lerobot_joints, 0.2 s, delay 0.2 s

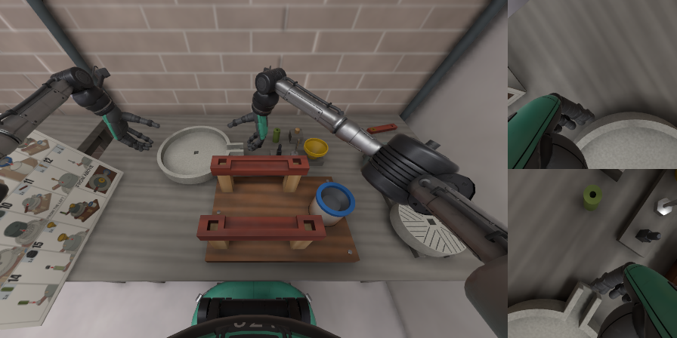R joints 77 12 -63 64 67 -84 139, 622 43 111, 11 78 -62, 0 -62 -78, 87, tips 15 -5 124, 21 96 127, 4 98 125, -13 99 121, -27 95 107. L joints 75 49 -55 55 82 -87 94, 623 361 110, 9 -78 -61, 0 -62 79, 87, tips 15 5 125, 21 -96 127, 4 -99 125, -12 -99 122, -27 -98 106. Torso joints 195. Base. Head 0 42. Camera 162 0 513, 61 0 -80, 0 -100 0
{"right_j1.pos": 77.2, "right_j2.pos": 11.7, "right_j3.pos": -63.3, "right_j4.pos": 63.8, "right_j5.pos": 66.6, "right_j6.pos": -84.0, "right_j7.pos": 139.1, "right_grip.pos": 91, "right_thumb_x.pos": 14.7, "right_thumb_y.pos": -4.5, "right_thumb_z.pos": 124.5, "right_index_x.pos": 20.6, "right_index_y.pos": 96.4, "right_index_z.pos": 126.9, "right_middle_x.pos": 4.5, "right_middle_y.pos": 98.3, "right_middle_z.pos": 125.4, "right_ring_x.pos": -12.6, "right_ring_y.pos": 99.1, "right_ring_z.pos": 121.4, "right_little_x.pos": -26.9, "right_little_y.pos": 95.3, "right_little_z.pos": 106.7, "left_j1.pos": 74.8, "left_j2.pos": 48.6, "left_j3.pos": -55.1, "left_j4.pos": 54.9, "left_j5.pos": 82.5, "left_j6.pos": -87.4, "left_j7.pos": 94.2, "left_grip.pos": 91, "left_thumb_x.pos": 14.7, "left_thumb_y.pos": 4.6, "left_thumb_z.pos": 124.8, "left_index_x.pos": 20.6, "left_index_y.pos": -96.3, "left_index_z.pos": 126.9, "left_middle_x.pos": 4.1, "left_middle_y.pos": -98.7, "left_middle_z.pos": 125.2, "left_ring_x.pos": -12.2, "left_ring_y.pos": -99.2, "left_ring_z.pos": 121.6, "left_little_x.pos": -27.3, "left_little_y.pos": -97.6, "left_little_z.pos": 105.8, "t1.pos": 194.8, "forward.pos": 0.0, "left.pos": 0.0, "turn_left.pos": 0.0, "pan.pos": 0.0, "tilt.pos": 42.1}

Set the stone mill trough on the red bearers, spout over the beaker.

{"right_j1.pos": 76.6, "right_j2.pos": 10.9, "right_j3.pos": -63.7, "right_j4.pos": 61.6, "right_j5.pos": 66.5, "right_j6.pos": -82.7, "right_j7.pos": 136.8, "right_grip.pos": 91, "right_thumb_x.pos": 15.1, "right_thumb_y.pos": -4.2, "right_thumb_z.pos": 124.6, "right_index_x.pos": 21.1, "right_index_y.pos": 100.8, "right_index_z.pos": 125.3, "right_middle_x.pos": 4.5, "right_middle_y.pos": 98.5, "right_middle_z.pos": 125.4, "right_ring_x.pos": -12.7, "right_ring_y.pos": 98.9, "right_ring_z.pos": 121.4, "right_little_x.pos": -27.7, "right_little_y.pos": 99.4, "right_little_z.pos": 104.9, "left_j1.pos": 74.5, "left_j2.pos": 50.1, "left_j3.pos": -58.6, "left_j4.pos": 56.5, "left_j5.pos": 85.0, "left_j6.pos": -84.6, "left_j7.pos": 95.7, "left_grip.pos": 91, "left_thumb_x.pos": 14.8, "left_thumb_y.pos": 4.9, "left_thumb_z.pos": 125.0, "left_index_x.pos": 21.0, "left_index_y.pos": -99.9, "left_index_z.pos": 125.2, "left_middle_x.pos": 4.0, "left_middle_y.pos": -98.5, "left_middle_z.pos": 125.2, "left_ring_x.pos": -12.2, "left_ring_y.pos": -99.0, "left_ring_z.pos": 121.6, "left_little_x.pos": -27.6, "left_little_y.pos": -99.0, "left_little_z.pos": 105.0, "t1.pos": 195.6, "forward.pos": 0.0, "left.pos": -0.2, "turn_left.pos": 0.0, "pan.pos": 0.1, "tilt.pos": 42.1}
